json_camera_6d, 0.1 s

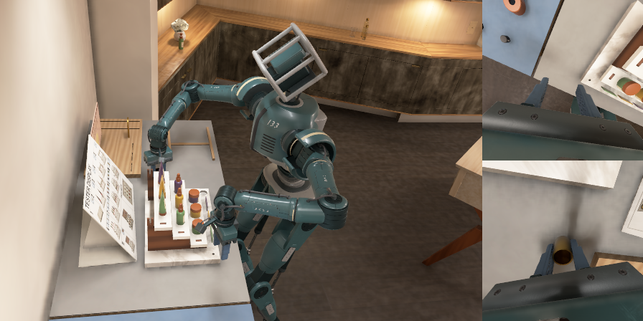R -356 60 1903, -11 81 58, -86 22 -46, 31. L -65 279 1398, -10 81 58, -41 -56 72, 54. Base. Camera 1188, 10 -81 -58
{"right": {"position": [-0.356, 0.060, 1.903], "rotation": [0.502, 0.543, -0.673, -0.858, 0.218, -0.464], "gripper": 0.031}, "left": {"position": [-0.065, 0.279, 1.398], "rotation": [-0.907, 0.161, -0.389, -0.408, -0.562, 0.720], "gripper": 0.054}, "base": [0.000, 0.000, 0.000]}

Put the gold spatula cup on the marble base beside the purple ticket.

{"right": {"position": [-0.356, 0.058, 1.901], "rotation": [0.502, 0.543, -0.673, -0.859, 0.218, -0.464], "gripper": 0.000}, "left": {"position": [-0.065, 0.279, 1.398], "rotation": [-0.907, 0.161, -0.389, -0.408, -0.562, 0.720], "gripper": 0.054}, "base": [0.000, 0.000, 0.000]}
